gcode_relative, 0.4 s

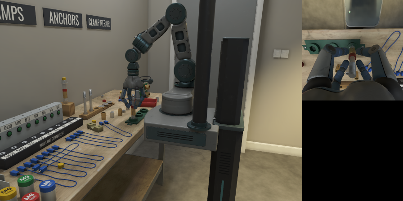R 323 -132 98, 0 0 -100, 72 70 0, 37, tips 0 -28 157, 27 0 157, 0 28 157, -29 0 157. Base. Camera -147 1024 452, 29 -92 -26, -95 -31 1

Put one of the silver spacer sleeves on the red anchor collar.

G91 G1 X0.0 Y0.0 Z8.9 A0.0 B0.0 C0.0 S40.1
M100 (index) -1.3 0.0 0.0
M100 (middle) 0.0 0.8 1.1
M100 (ring) 0.4 0.0 1.1
